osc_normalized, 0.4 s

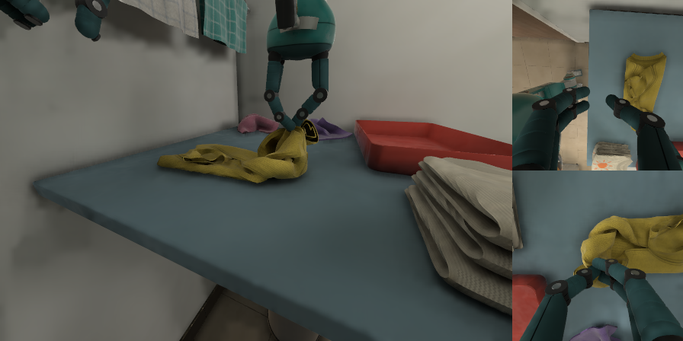R 482 55 88, 1 0 -100, 6 100 0, 0, tips 0 -4 145, 12 1 145, -12 7 146. L 326 255 194, 1 0 -100, 99 -12 1, 23, tips 0 21 146, 12 -19 147, -12 -19 147. Base. Head 17 23. Camera 191 27 122, 88 27 -39, 29 -96 0

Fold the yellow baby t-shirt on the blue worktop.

[-0.013, -0.209, -0.216, 0.034, -0.009, 0.002, 1.00, 0.000, 0.000, 0.000, 0.000, 0.000, 0.000, 0.000, 0.000, 0.000, 0.000, 0.000, 0.000, 0.000, 0.000, 0.000, 0.64, 0.000, 0.000, 0.000, 0.000, 0.000, 0.000, 0.000, 0.000, 0.000, 0.000, 0.000, 0.000, 0.000, 0.000]
